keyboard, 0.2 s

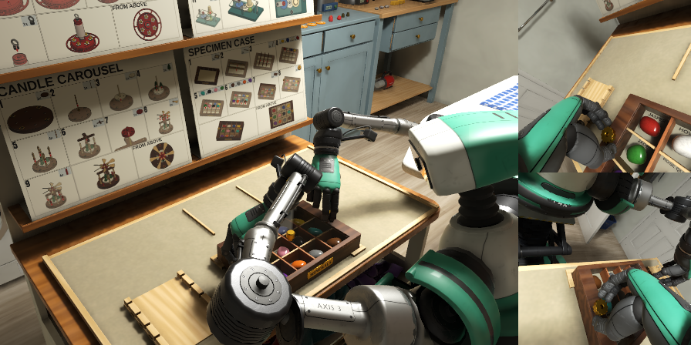R 171 637 913, -1 100 0, -11 0 -99, 29, tips 15 25 124, 24 69 125, 6 69 125, -10 40 66, -21 39 59. L -18 637 747, 1 100 0, 97 -1 24, 29, tips 14 -25 124, 24 -69 125, 6 -69 125, -10 -40 66, -21 -39 59. Base. Camera 709, 0 50 87, 100 -1 0

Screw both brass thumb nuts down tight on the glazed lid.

R> d1 e2 x8 thumb 0 5 0 index 0 -4 0 middle 0 -4 0 L> s1 e2 x8 thumb 1 -5 0 index 0 4 0 middle 0 3 0
